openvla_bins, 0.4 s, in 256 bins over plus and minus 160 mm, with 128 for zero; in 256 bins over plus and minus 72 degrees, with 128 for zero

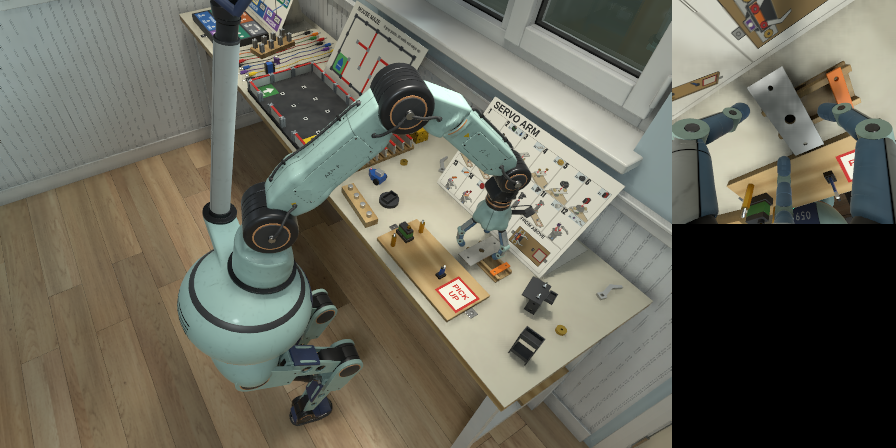R 389 48 1219, -1 66 75, -48 65 -59, 86, tips 0 -51 147, 44 25 146, -44 26 146. Base. Camera 1734, 2 -66 -75

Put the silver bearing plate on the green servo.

128 138 139 128 128 128 156 128 128 128 128 128 128 128 128 128 128 128 128
